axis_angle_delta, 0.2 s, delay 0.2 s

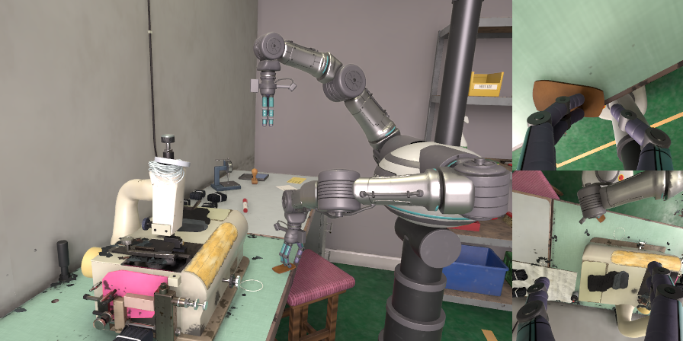R 376 -106 393, 0 0 -100, 0 100 0, 83, tips 0 -50 96, 8 49 97, -8 49 97. L 295 -112 13, 1 0 -100, -79 -61 -1, 23, tips 0 17 96, 8 -17 97, -8 -17 97. Camera 425 767 466, -3 -97 -22, -100 2 2

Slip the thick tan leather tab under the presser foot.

right position: 0.0 0.0 0.0
left position: -1.1 0.6 -0.6; rotation: 0.28 -0.50 -0.82 17.5; gripper: 2.5; thumb: 0.0 0.0 0.0; index: 0.0 -0.1 0.0; middle: 0.0 -0.3 0.1
